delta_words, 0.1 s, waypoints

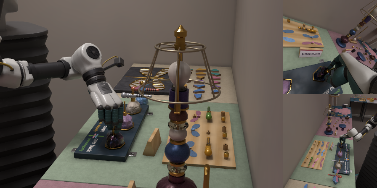R -83 455 1099, 3 100 0, 58 -1 -82, 10, tips 15 30 124, 15 65 125, 6 45 70, -10 41 62, -21 40 57. Base. Camera 526, 0 30 95, 100 0 0

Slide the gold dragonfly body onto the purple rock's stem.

R right 0 open 1t500500500i500500500m500501502r500500502l500499502 B500500500
